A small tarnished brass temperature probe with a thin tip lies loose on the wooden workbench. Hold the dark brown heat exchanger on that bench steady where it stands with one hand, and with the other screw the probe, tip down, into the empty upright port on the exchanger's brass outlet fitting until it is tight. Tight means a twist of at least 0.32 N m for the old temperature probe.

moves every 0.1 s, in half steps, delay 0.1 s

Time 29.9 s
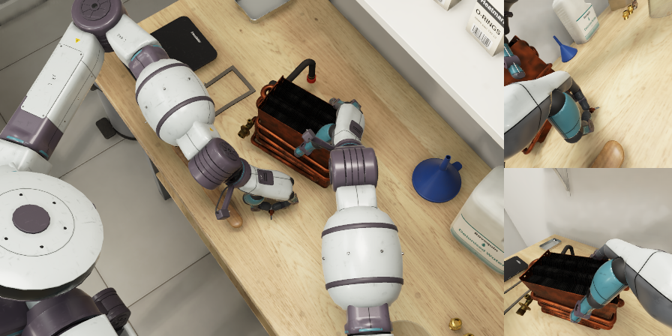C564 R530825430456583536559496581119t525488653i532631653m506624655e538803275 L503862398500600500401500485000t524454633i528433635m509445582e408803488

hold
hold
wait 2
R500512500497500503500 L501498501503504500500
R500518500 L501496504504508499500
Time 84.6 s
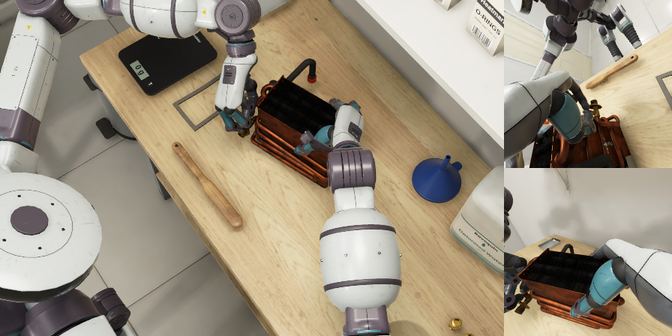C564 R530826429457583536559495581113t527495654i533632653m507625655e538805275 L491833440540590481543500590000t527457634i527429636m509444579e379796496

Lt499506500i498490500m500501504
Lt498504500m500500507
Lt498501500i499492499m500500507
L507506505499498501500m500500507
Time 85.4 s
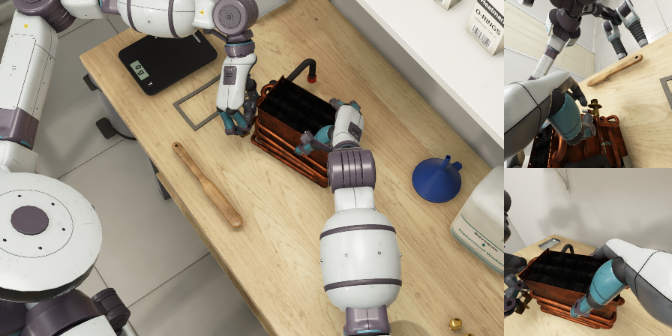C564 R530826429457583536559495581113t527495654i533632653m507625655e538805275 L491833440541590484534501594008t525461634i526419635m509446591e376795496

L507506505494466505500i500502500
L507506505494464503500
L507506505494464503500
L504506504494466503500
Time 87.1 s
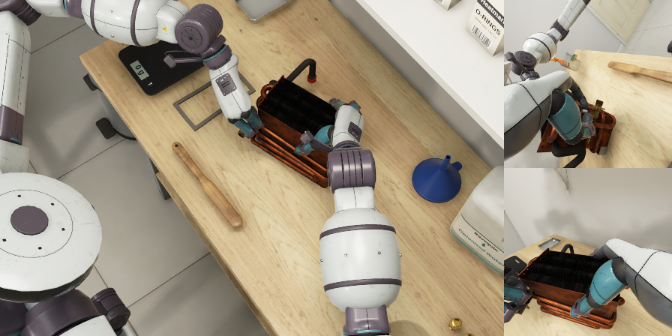C564 R530826429457583536559495581113t527495654i533632653m507625655e538805275 L491834441539592506468507595003t524459634i527426635m509446593e360790496

Lt500496500i500505500
Lt500502499i500505500
Li500502500
Lt501497498i501503498m500500499
Lm500500497
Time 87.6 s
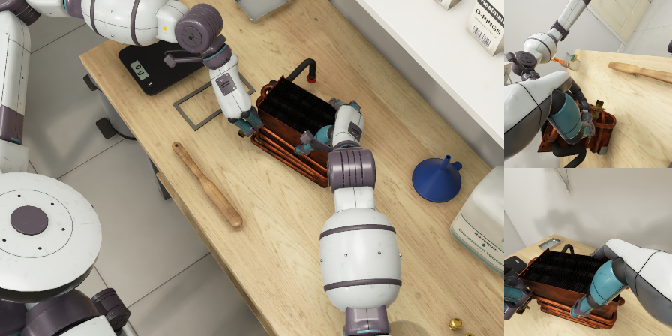C564 R530826429457583536559495581113t527495654i533632653m507625655e538805275 L491834441539592506468507595000t524459633i527430636m509446593e360790496

Lt500495499
L507506505500502500500i500503498m500500497
L507506505500512500500
L507506505499524501500m500500498
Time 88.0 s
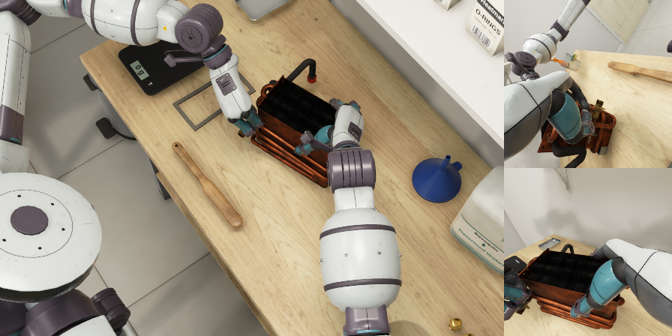C564 R530826429457583536559495581113t527495654i533632653m507625655e538805275 L491834441539592506469507595000t524456633i527430636m509446590e360790496

L507508505499530501500i501504498m500500498
L507508505500530500500
L506508503501530501500t500496499i501505498m500500498
L507508505500530503500t500495498i501506497
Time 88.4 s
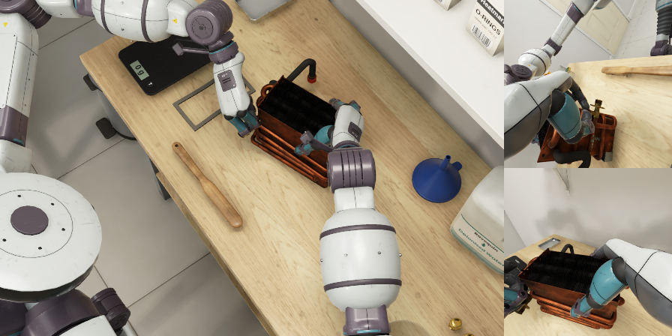C564 R530826429457583536559495581113t527495654i533632653m507625655e538805275 L491834440541591498490507599000t524456633i527430635m509445587e364793497

L507508505499530501500e531504499
L507508505499530501500t500494498i501507497
L506508503500530500500t501493497i502508496
L508510503500530500500
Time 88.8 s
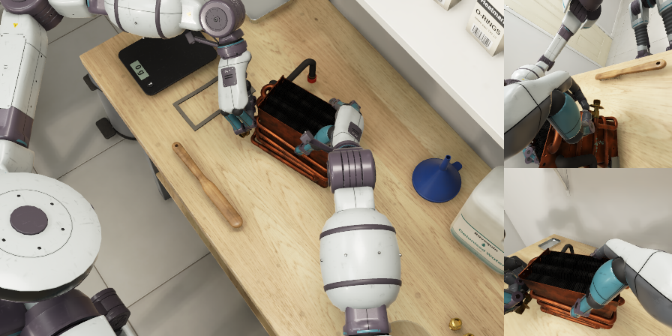C564 R530826429457583536559495581113t527495654i533632653m507625655e538805275 L491834440539591490510507599000t524456633i527430636m509445586e371795497

L507510505500530500500
L507512505500530500500t500491496i501509495m500500499
L507512505500530500500
L508512503500530500500t500490495i502510494m500500498
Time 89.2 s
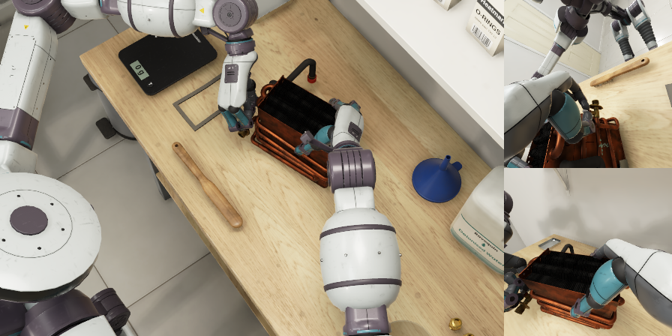C564 R530826429457583536559495581113t527495654i533632653m507625655e538805275 L491833440537591480533507594000t525456633i527430636m509445586e377796496

L508512503500520500500
Lt499489495i502511494
hold
Lt499488494i502512493m500500499
Lt500490496i502510495
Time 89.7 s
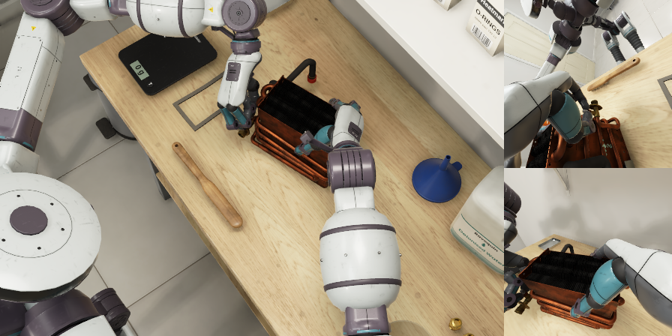C564 R530826429457583536559495581113t527495654i533632653m507625655e538805275 L491833440535591476544507590000t526456633i527430636m509445584e382797495

L507508502t500497499i501503499
L507506502500498500500t500501500i500499500m500500501
L507506502499484501500
L508506503497468500500t500501500e462492505
L507506505497460500500t500501500i500498500
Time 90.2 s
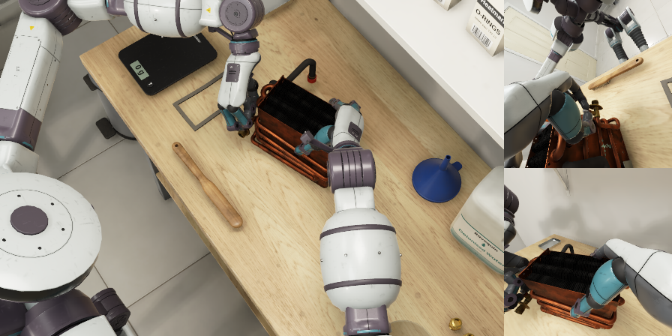C564 R530826429457583536559495581113t527495654i533632653m507625655e538805275 L491833440536591479537507593000t526457633i527430636m509445584e380797496

L504506504499460499500t500504500i499496500
L507506505499460499500t499505500i499493500m500500502
L507506505500460500500m500500505
L507506505499460501500t499501500i500497500m500500506
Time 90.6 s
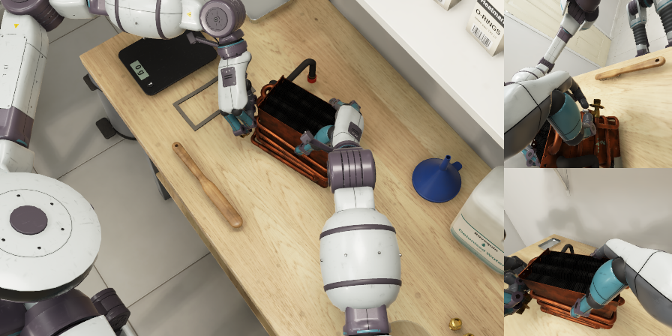C564 R530826429457583536559495581113t527495654i533632653m507625655e538804275 L492834440541590490509507599006t525461633i526424636m509446585e371796497

L506504503499460499500m500500505
L505504506499460499500t499499500m499500504
L505504506499464499500
L507504505499478499500
